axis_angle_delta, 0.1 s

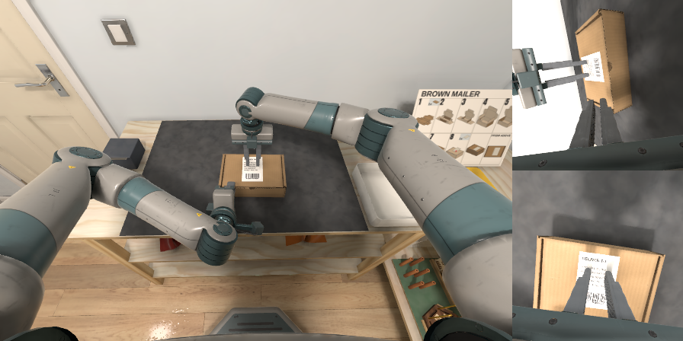R 666 1 89, 3 0 -100, -3 -100 0, 26. L 522 70 134, 86 -2 -51, -51 2 -86, 10. Base. Head -1 52. Camera 133 -1 717, 62 -1 -79, -2 -100 0

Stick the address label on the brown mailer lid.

right position: -0.6 0.0 -1.0; rotation: 0.06 0.99 -0.12 0.2
left position: -2.4 4.7 1.6; rotation: 0.08 0.99 0.15 3.6
base: 0.0 0.0 0.0
